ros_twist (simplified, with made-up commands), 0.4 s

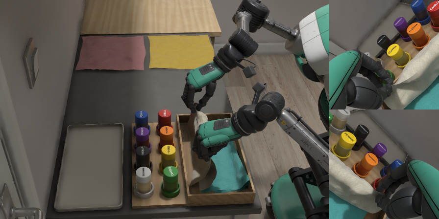R 617 78 118, 9 2 -100, 98 18 9, 0, tips 18 44 122, 24 58 125, 6 55 125, -10 43 56, -22 42 51. L 613 273 120, 8 -2 -100, -97 25 -8, 0, tips 18 -46 121, 24 -58 126, 5 -49 122, -10 -43 56, -22 -42 51. Base. Camera 779 1009 863, -6 -78 -63, -100 7 1

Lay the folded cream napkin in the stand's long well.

right_twist: {linear: {x: -0.052, y: 0.001, z: -0.035}, angular: {x: 0.01, y: -0.04, z: 0.00}}
right_gripper: {position: 0.000}
right_thumb: {thumb_x: 0.000, thumb_y: 0.000, thumb_z: 0.000}
right_index: {index_x: 0.000, index_y: 0.000, index_z: 0.000}
right_middle: {middle_x: 0.000, middle_y: 0.000, middle_z: 0.000}
right_ring: {ring_x: 0.000, ring_y: 0.000, ring_z: 0.000}
right_little: {little_x: 0.000, little_y: 0.000, little_z: 0.000}
left_twist: {linear: {x: -0.054, y: -0.001, z: -0.036}, angular: {x: 0.00, y: -0.03, z: 0.00}}
left_gripper: {position: 0.000}
left_thumb: {thumb_x: 0.000, thumb_y: 0.000, thumb_z: 0.000}
left_index: {index_x: 0.000, index_y: 0.000, index_z: 0.000}
left_middle: {middle_x: 0.000, middle_y: 0.000, middle_z: 0.000}
left_ring: {ring_x: 0.000, ring_y: 0.000, ring_z: 0.000}
left_little: {little_x: 0.000, little_y: 0.000, little_z: 0.000}
cmd_vel: {linear: {x: 0.000, y: 0.000}, angular: {z: 0.000}}
